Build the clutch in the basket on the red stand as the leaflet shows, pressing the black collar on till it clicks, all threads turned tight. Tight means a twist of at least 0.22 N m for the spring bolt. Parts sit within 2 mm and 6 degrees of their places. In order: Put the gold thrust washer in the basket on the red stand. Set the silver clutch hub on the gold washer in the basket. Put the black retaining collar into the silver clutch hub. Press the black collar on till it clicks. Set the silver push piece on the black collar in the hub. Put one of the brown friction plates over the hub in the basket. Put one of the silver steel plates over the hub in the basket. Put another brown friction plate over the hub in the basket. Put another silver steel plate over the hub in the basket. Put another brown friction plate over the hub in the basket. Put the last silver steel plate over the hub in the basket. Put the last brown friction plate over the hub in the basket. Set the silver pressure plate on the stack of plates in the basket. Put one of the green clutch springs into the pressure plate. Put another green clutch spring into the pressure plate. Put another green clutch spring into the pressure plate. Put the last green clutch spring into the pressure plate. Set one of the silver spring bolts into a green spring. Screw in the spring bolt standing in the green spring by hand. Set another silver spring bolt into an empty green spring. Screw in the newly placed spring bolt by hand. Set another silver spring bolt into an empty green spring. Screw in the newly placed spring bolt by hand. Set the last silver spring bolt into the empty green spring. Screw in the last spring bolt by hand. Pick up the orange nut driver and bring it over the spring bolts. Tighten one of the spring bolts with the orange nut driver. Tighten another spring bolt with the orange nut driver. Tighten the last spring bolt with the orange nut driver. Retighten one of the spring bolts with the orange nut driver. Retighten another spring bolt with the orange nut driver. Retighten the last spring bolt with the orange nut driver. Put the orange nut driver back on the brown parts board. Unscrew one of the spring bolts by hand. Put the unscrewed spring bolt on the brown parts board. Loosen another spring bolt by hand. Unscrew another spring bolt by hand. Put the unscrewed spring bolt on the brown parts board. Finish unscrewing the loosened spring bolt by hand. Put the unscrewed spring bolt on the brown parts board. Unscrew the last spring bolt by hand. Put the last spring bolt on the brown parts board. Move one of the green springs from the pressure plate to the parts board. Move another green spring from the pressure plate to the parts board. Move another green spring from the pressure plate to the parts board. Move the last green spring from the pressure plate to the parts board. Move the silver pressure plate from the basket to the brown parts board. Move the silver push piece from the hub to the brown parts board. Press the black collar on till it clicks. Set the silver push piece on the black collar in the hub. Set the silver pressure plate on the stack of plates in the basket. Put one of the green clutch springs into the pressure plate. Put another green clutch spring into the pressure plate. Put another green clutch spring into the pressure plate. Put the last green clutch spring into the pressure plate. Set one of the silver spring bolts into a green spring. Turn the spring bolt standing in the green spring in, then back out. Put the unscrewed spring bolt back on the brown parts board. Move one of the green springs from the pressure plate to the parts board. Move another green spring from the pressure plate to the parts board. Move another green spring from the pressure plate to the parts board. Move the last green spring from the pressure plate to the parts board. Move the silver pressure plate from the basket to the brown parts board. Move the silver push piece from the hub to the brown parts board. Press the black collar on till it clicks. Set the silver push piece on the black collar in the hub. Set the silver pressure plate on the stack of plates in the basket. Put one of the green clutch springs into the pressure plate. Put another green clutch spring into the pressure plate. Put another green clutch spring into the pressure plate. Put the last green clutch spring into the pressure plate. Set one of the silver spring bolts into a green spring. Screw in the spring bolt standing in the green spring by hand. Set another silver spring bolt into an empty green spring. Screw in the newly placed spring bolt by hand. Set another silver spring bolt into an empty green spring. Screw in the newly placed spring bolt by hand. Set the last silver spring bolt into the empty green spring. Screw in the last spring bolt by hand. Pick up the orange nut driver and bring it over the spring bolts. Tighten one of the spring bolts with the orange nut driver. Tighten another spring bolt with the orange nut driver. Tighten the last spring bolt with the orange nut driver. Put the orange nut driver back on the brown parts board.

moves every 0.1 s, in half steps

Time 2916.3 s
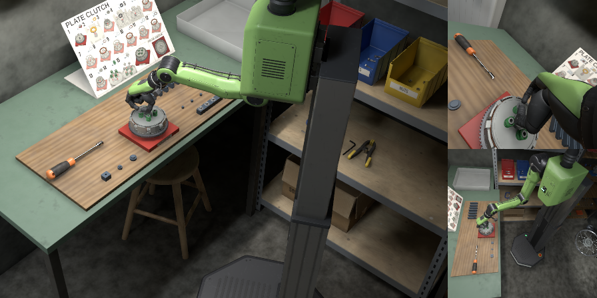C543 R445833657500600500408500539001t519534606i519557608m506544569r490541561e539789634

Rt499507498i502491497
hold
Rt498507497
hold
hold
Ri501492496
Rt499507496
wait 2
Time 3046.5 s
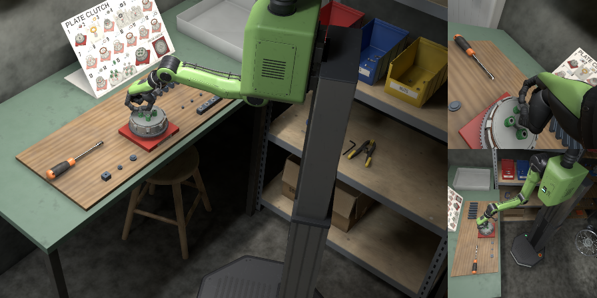C543 R445833656500600500408500539000t513537607i525554608m507544576r490541568e539789634

Rt494499499i503502499
Rt496498499i503503499
Rt502497500i499505500
Rt507497500i494505500
Rt510497500i492504500
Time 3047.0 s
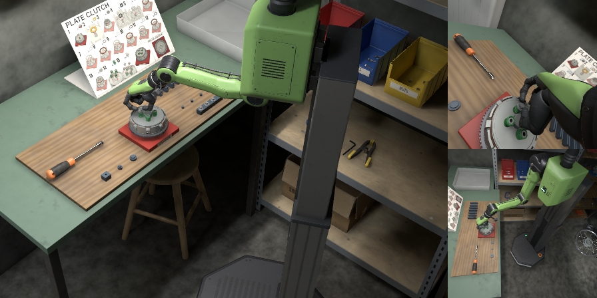C543 R445833657500600500408500539003t513534606i523560608m507544576r490541568e539789634

Rt508499500i494501500
Rt504502499i497497499
Rt501505499i500492499
Rt500508498i501490498
Rt499507498i501492498
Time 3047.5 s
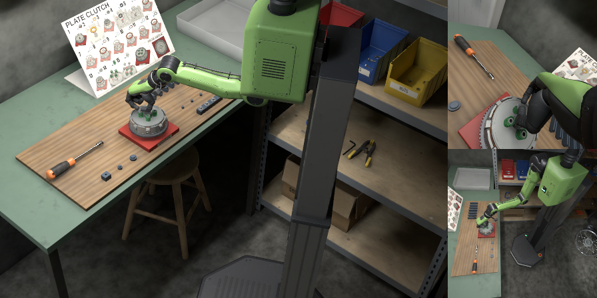C543 R445833657500600500408500539001t518534606i519556608m507544576r490541568e539789634

hold
Rt498507497
Rt498508496i502493496
Rt498508496i503492496
Rt498508496
Rt498509497
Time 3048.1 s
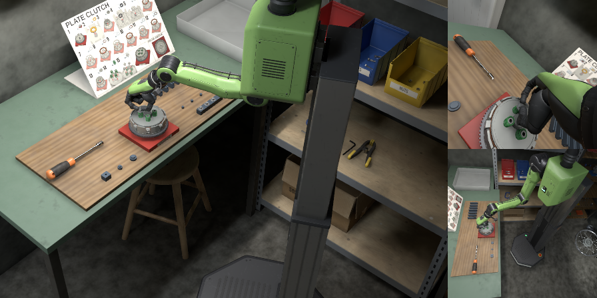C543 R445833657500600500408500539000t515535606i522556608m507544576r490541568e539789634

Rt499509497i500492496
Rt500509497
Rt497501500i502499500
Rt495498500i503502500
Rt496498499i503503500
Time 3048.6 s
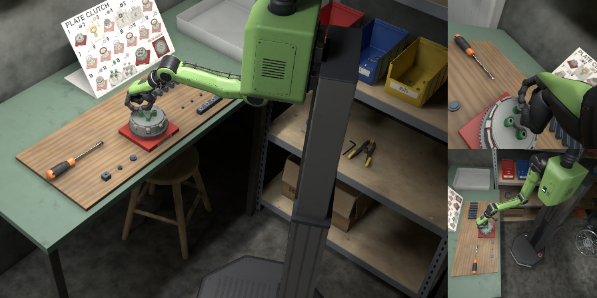C543 R445833657500600500408500539000t510537606i526554608m507544576r490541568e539789634

Rt500497500i501504500
Rt505497500i496505500
Rt509497500i492504500
Rt509498500i492503500
Rt506500499i495499499
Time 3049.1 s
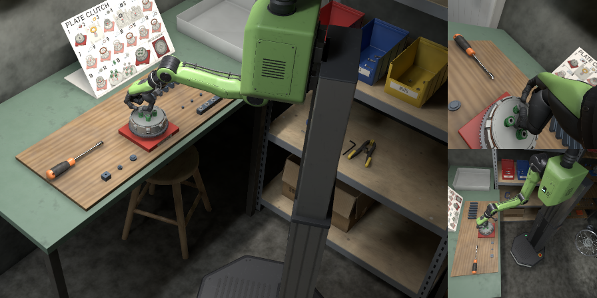C543 R445833657500600500408500539005t516533606i520561608m507544576r490541568e539789634

Rt502504498i499494498
Rt501508498i501490498
Rt499508498i502491497
hold
Rt498507497
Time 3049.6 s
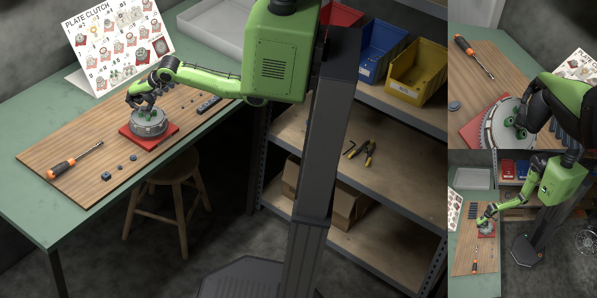C543 R445833657500600500408500539000t518535606i520556608m507544576r490541568e539789634

Rt498507497
Rt497507497i501492497
Rt498508497
Rt498508497i502492497
Rt499509496i502492496
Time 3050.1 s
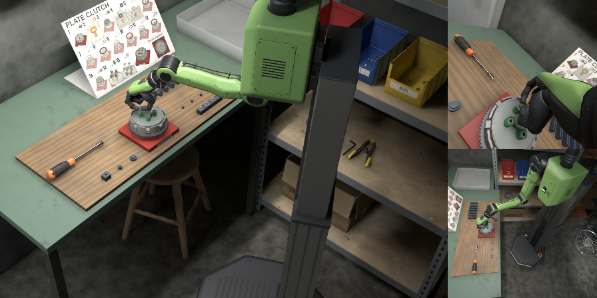C543 R445833657500600500408500539000t514536607i523555609m507544576r490541568e539789634

Rt499509496i501492496
Rt496502499i501498499
Rt495500499i502501499
Rt495498499i503503499
Rt498497500i502504500
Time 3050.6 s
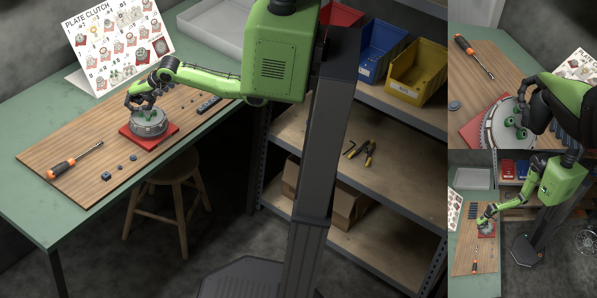C543 R445833657500600500408500539000t508536606i527555607m507544576r490541568e539789634

Rt503497500i498505500
Rt508497500i493504500
Rt509498500i491503500
Rt507499500i494500500
Rt504503499i498496499
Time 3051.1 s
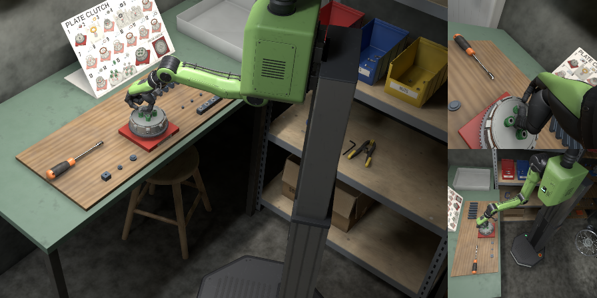C543 R445833657500600500408500539004t518533606i518560607m507544576r490541568e539789634

Rt502506498i501492498
Rt500508498i501491498
Rt499507498i501493498
Rt498507497
Ri502493497
Rt497508497
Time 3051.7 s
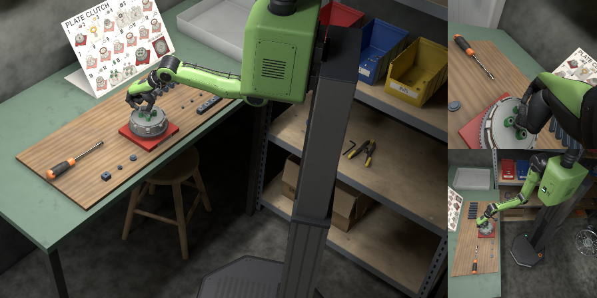C543 R445833657500600500408500539000t517535606i519556608m507544576r490541568e539789634

hold
Rt498509497i502492497
hold
Rt499509496
Ri499492495
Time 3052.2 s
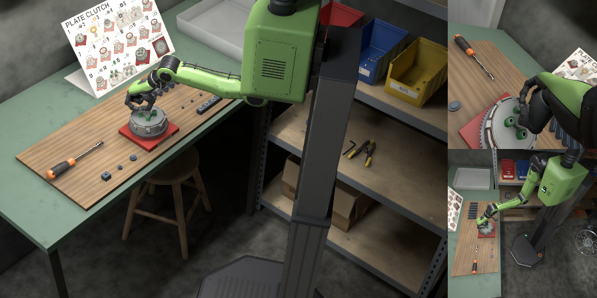C543 R445833656500600500408500539000t513536607i524555609m507544576r490541568e539789634

Rt496501499i503499499
Rt494499499i504502499
Rt495498499
Rt501497500i500505500
Rt506497500i495505500
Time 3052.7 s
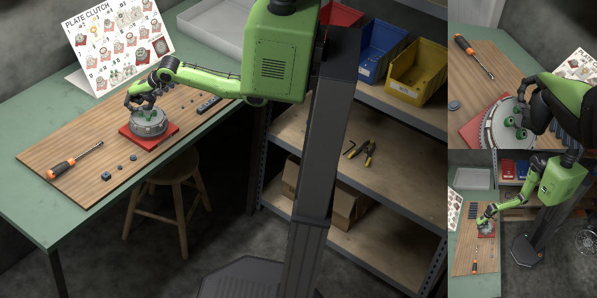C543 R445833657500600500408500539000t508535605i527557608m507544576r490541568e539789634

Rt509497500i491504500
Rt508498500
Rt505501499i496498499
Rt502505499i499493499
Rt501508498i501490498
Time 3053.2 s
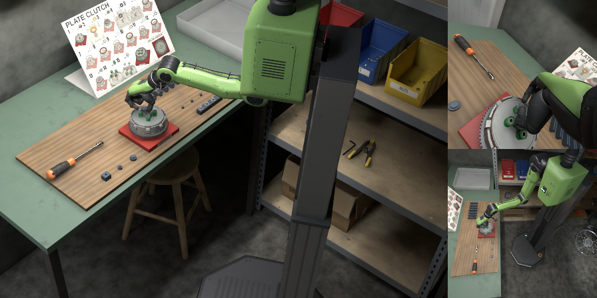C543 R445833657500600500408500539002t518534605i518558607m507544576r490541568e539789634

Rt499507498i501491497
hold
Ri502493496
Rt498507497
Rt497508497
